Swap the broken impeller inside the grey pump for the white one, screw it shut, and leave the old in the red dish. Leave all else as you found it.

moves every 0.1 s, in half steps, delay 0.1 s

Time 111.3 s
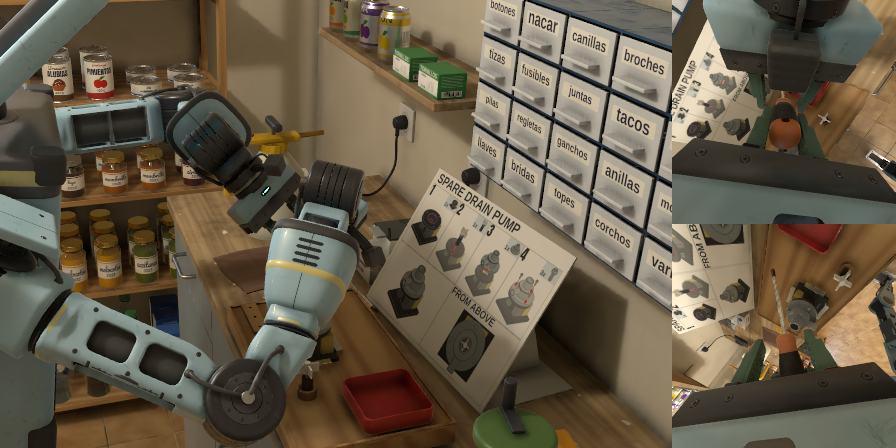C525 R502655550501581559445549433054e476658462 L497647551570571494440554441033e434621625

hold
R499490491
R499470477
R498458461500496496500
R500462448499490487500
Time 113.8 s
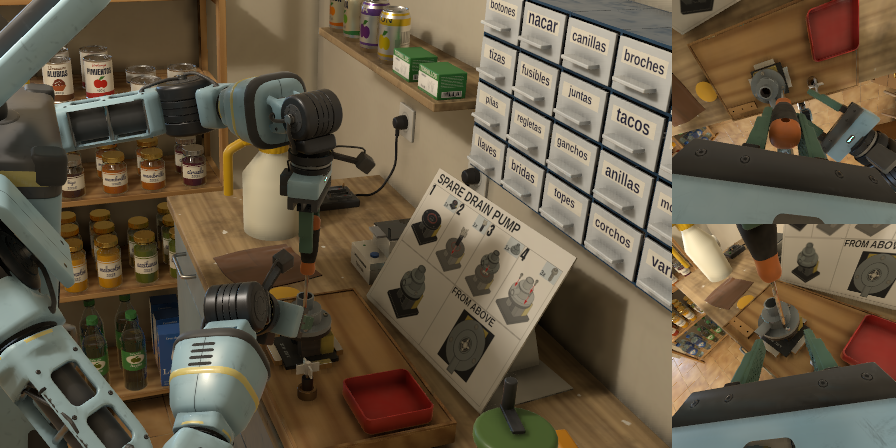C525 R486681551530553579593501464055e455676435 L494653563500600500484501401033e438613613

R498502501500498500500
hold
hold
hold
hold
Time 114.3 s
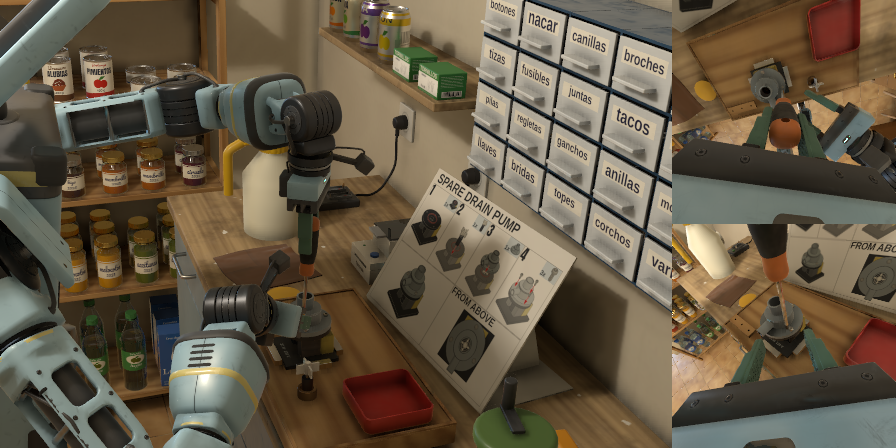C525 R485681552530552580594500465055e455676436 L494653563500600500484500401033e438613613

L500500500500498500500
hold
hold
L507500503
L512502507
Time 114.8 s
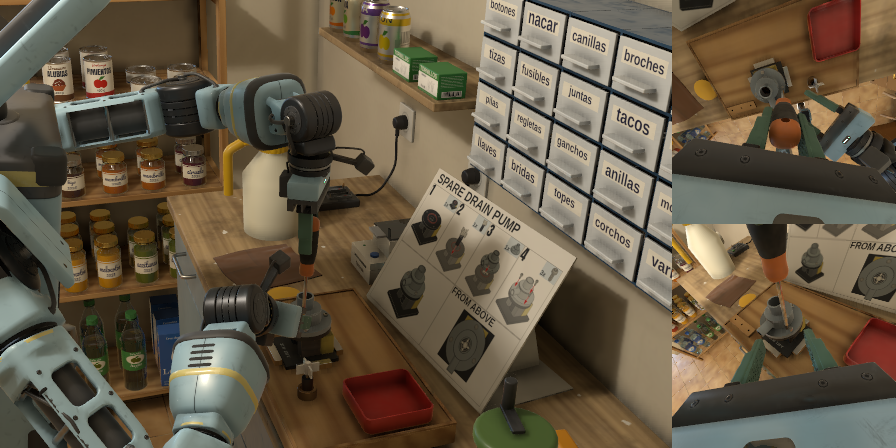C525 R485681552530552580594500465055e455676436 L494653563500600500485500401033e438613613

hold
L504504502
L502510499
L500514500
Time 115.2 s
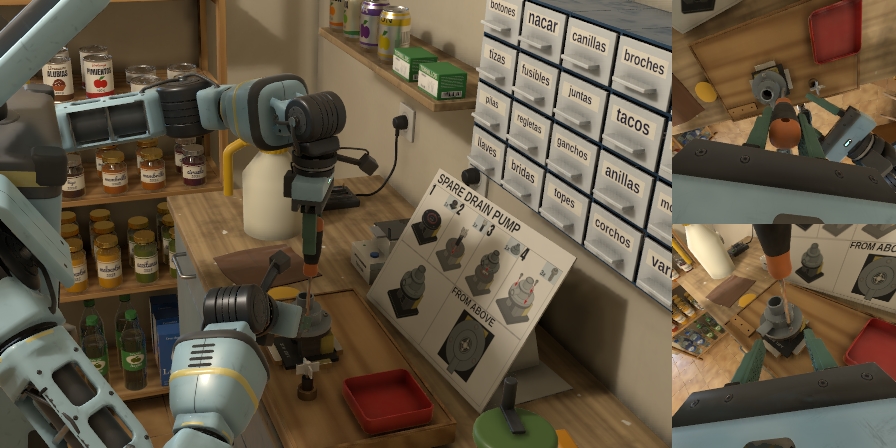C525 R485681552530552580594500465055e455676436 L496654564500600500485500401033e438613613

L499514498
L500514500
hold
hold
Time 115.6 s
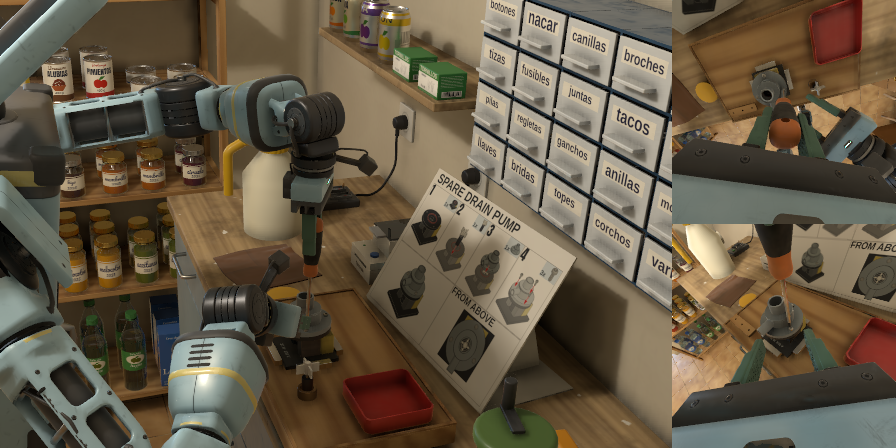C525 R485681552530552580594500465055e455676436 L495654564501600501485501401033e438613612

L499512503498454501500e496488505
L498510504498406501500e495478508
L498510504501388502500e494472506
L495512503499386503500e496478505
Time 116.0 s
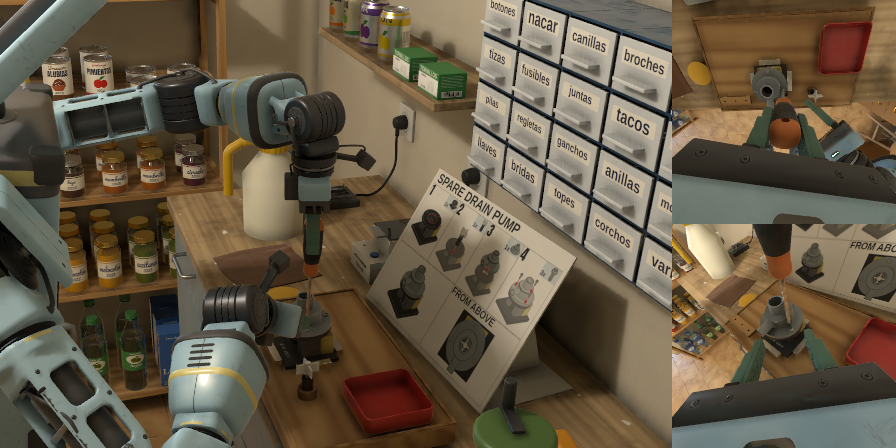C525 R485681552530552580594500465055e455676436 L496654564501600500519500402033e438610613

L493512504499386503500
L492512503499386503500
L494508502501386502500
L493506500501386502500
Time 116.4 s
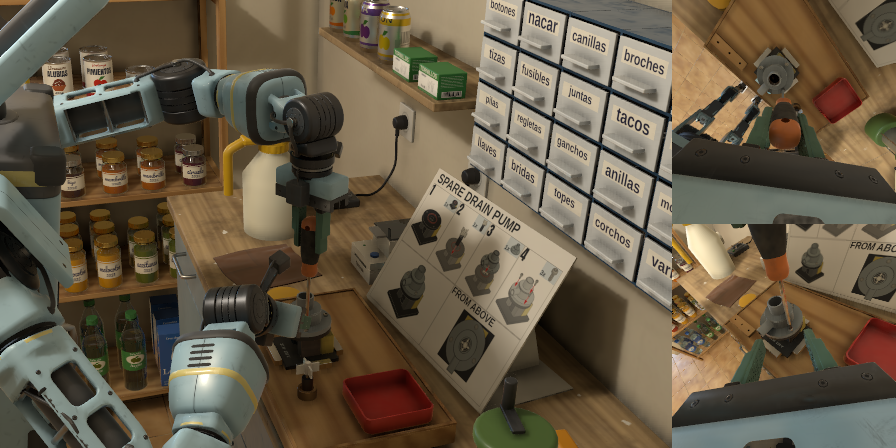C525 R485681552530552580594500465055e455676436 L495654565501600500586499450033e436606615

L493506500501386502500
L492508498499386503500
L493506497499386503500
L494506494499388503500
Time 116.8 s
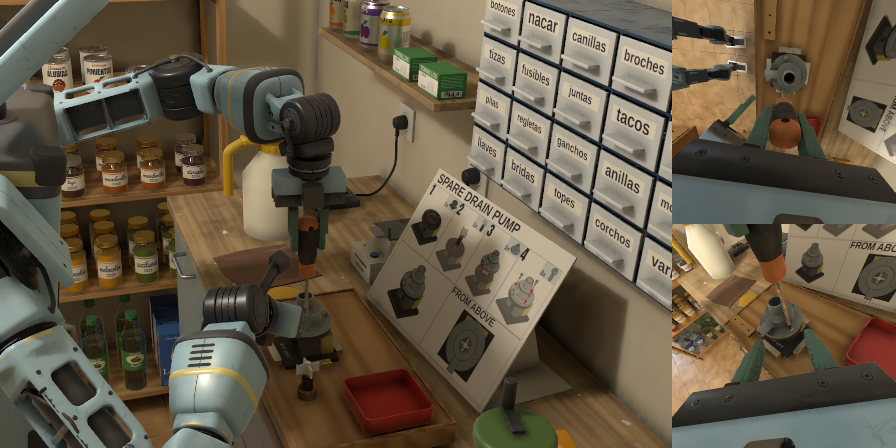C525 R485681552530552580594500465055e455676436 L494655565501600501597499523033e436604615

L494506494499410503500
L495506496499454503500
L499506498499486503500
L499506498
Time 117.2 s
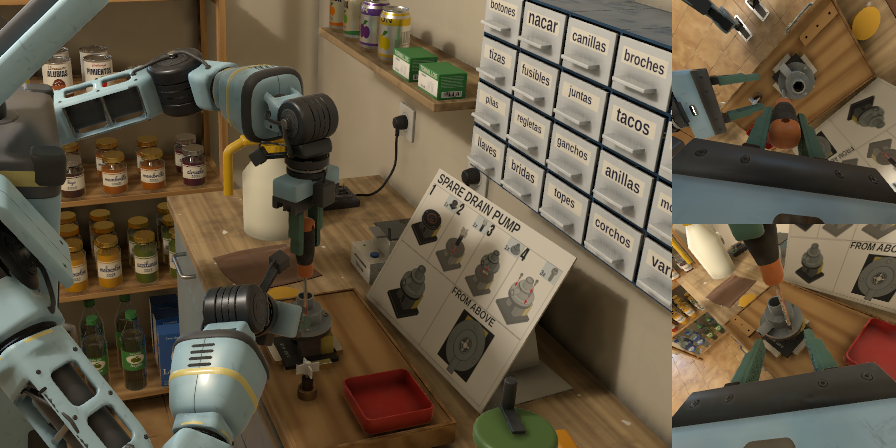C525 R485681552530552580594500465055e455676436 L493654565501600501558499582033e435603615

hold
hold
L499506498498450501500
L502506499498400501500e498488497
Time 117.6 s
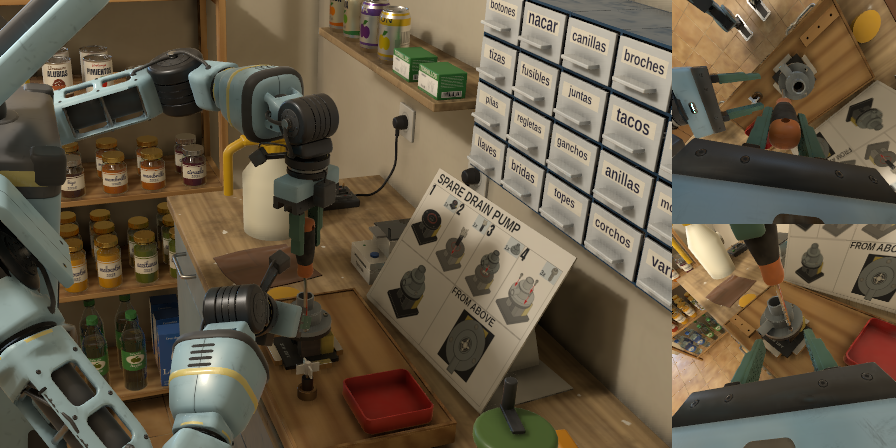C525 R485681552530552580594500465055e455676436 L493654564501600501552499585033e436602614

L501506497500384500500
L502506496500382500500
L502506496503380501500
L502506496503380501500
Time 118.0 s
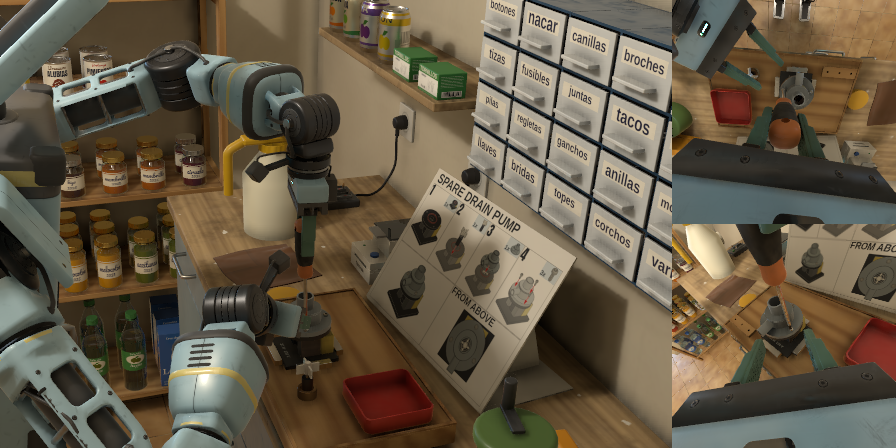C525 R485681552530552580594500465055e455676436 L493654564500600500468500595033e435600613

L502506496502382499500
L503506498502382499500
L504508500503380501500
L506508501503388501500
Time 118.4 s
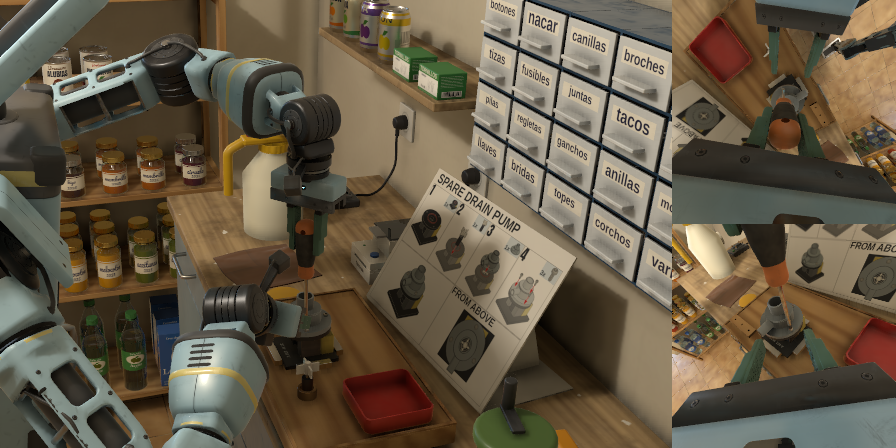C525 R485681552530552580594500465055e455676436 L494654563500600499406500535033e434596612

L503508501503430501500
L501508502503476501500
hold
hold
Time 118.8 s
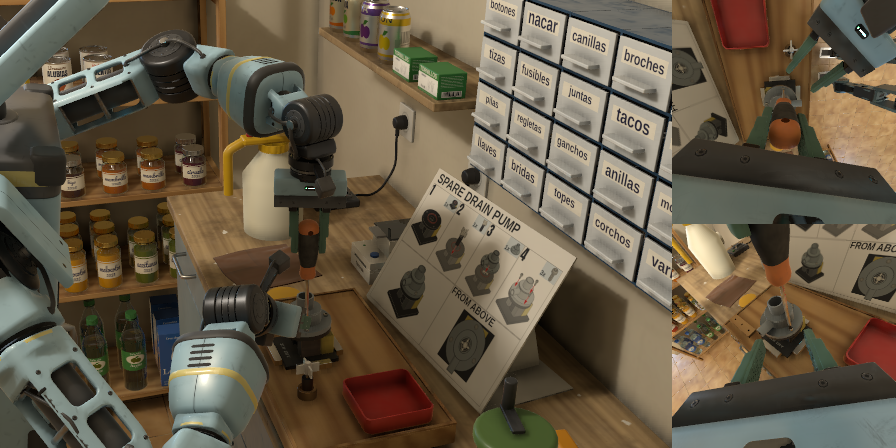C525 R485681552530552580594500465055e455676436 L494654563500600499400500493033e434595610

L501500502
L500494500503508501500
L498494501500550500500e499496498
L497496502500594500500
L495500503500614500500
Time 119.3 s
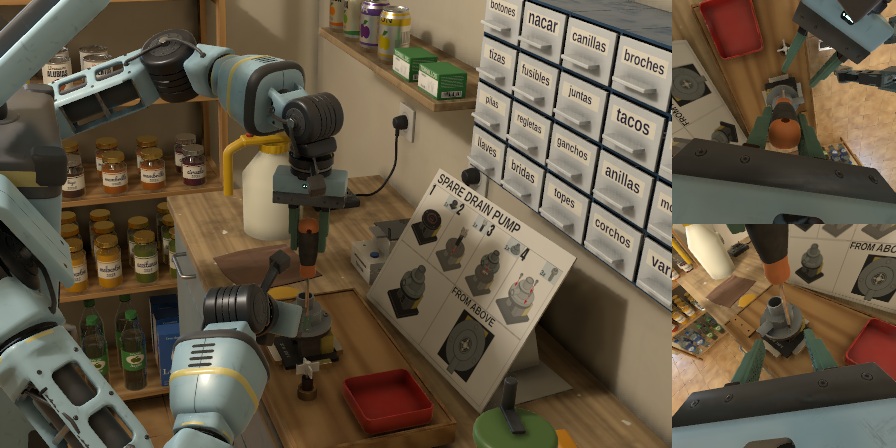C525 R485681552530552580594500465055e455676436 L494653563500600500402500519033e434594610

L495502503498618501500
L498500504498616501500
L499500506498618501500
L500500504497618499500
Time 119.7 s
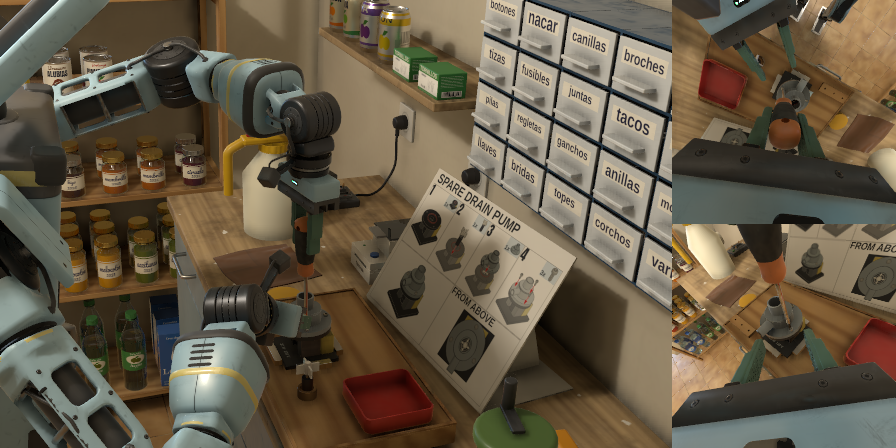C525 R485681552530552580594500465055e455676436 L493653564500600501453499588033e435598612

L500500504497618499500
L502500503500616500500
L502500503500614500500
L502502503498614501500
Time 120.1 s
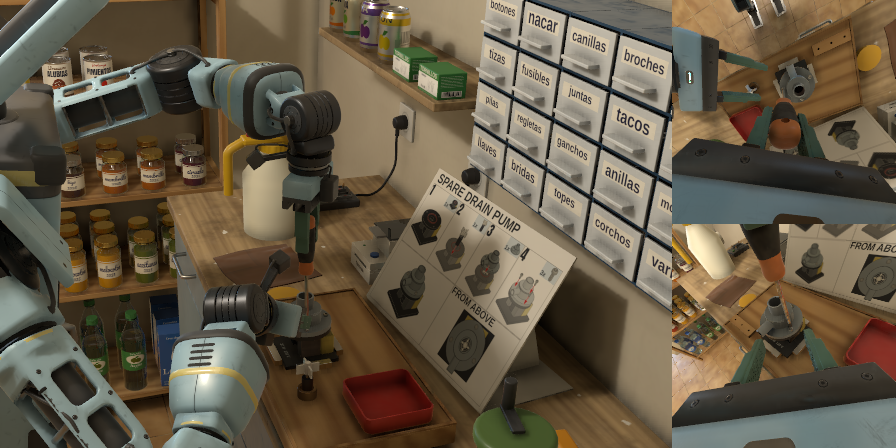C525 R485681552530552580594500465055e455676436 L493653565500600501538499592033e435601614

L505500504498612501500
L504500502498612501500
L504500500497614499500e502506499
L504500500499614498500
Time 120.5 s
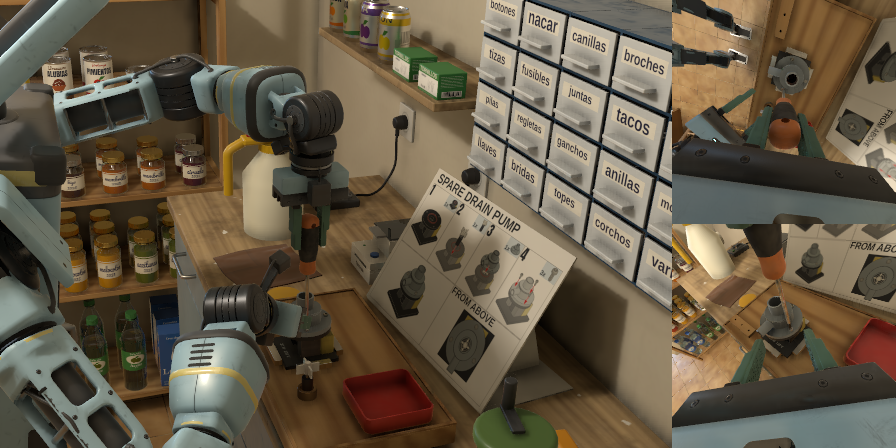C525 R485681552530552580594500465055e455676436 L494654565499600500595501532033e436605614

L504500500500612500500
L503502498500612500500
L504502495498612501500
L504500495498614501500
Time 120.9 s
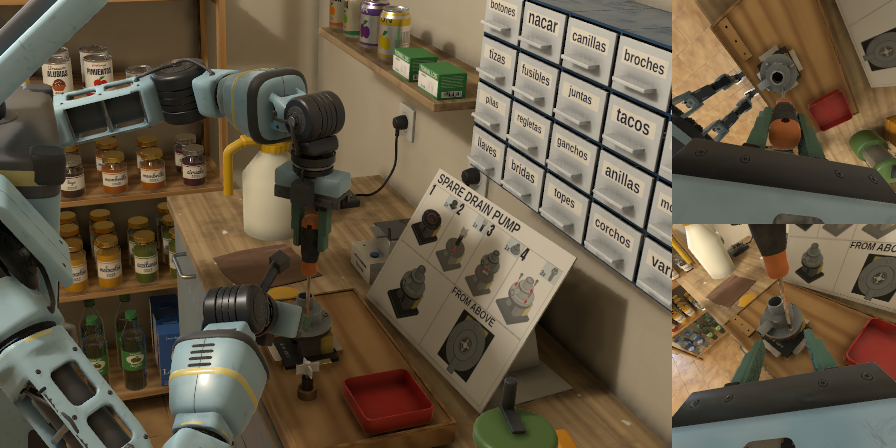C525 R485681552530552580594500465055e455676436 L495654565500600500586500449033e437606614

L502500496500616500500
L500500496500618500500
L500500496500618500500
L500504496500592500500
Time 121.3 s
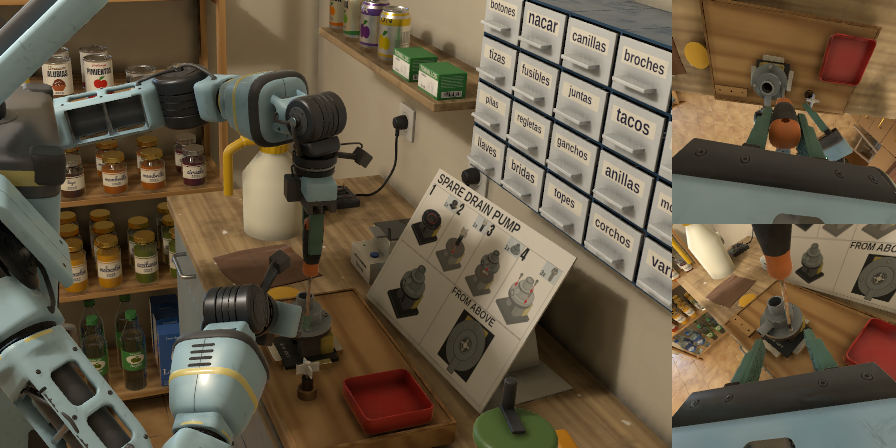C525 R485681552530552580594500465055e455676436 L495654564500600500527500404033e437608613

L499510498500544500500
L500510500
hold
L500508500
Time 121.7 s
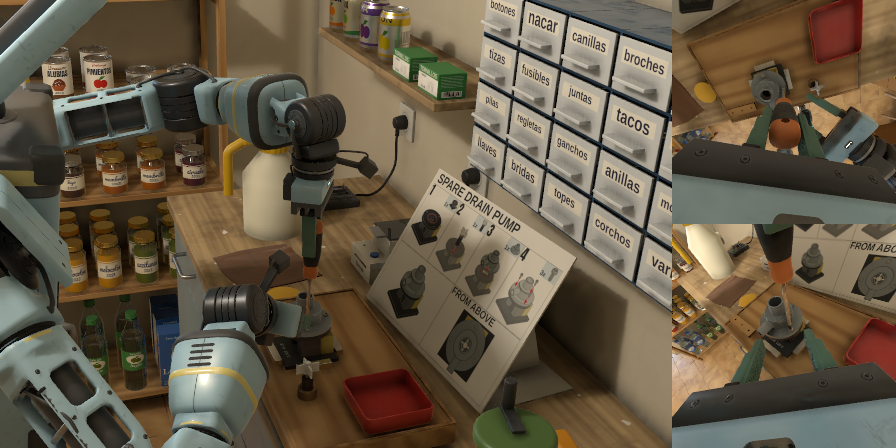C525 R485681552530552580594500465055e455676436 L495655563500600500485500401033e438610612

hold
hold
L502506503500450500500
L502506506500400500500
L502506506500384500500e497490507
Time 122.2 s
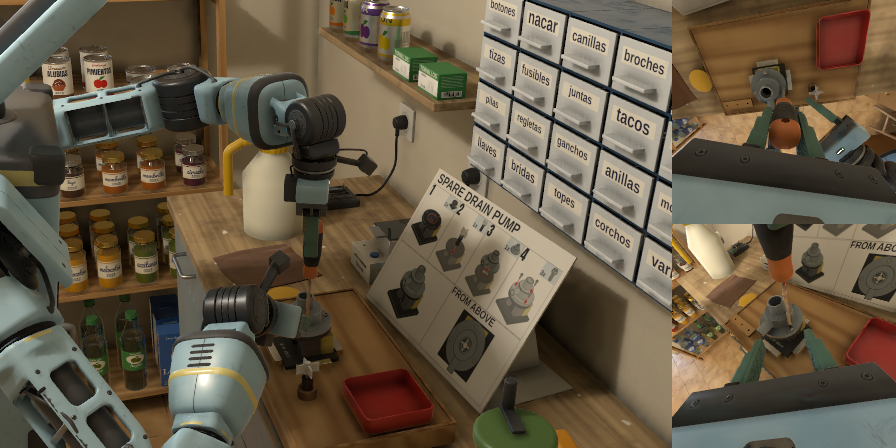C525 R485682552530552580594500465055e455676436 L496655564500600500509500400033e438609612

L499506506500384500500
L498506504500384500500
L498506504502384499500
L497506502500384500500
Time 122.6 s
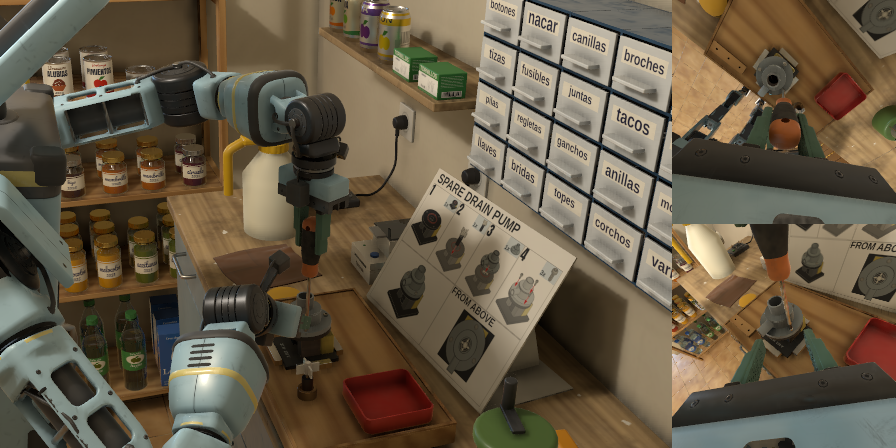C525 R485681552530552580594500465055e455676436 L495654565500600500582500442033e437607614

L497506502500384500500
L496506500500386500500
L497506499502386499500
L496506498502386499500
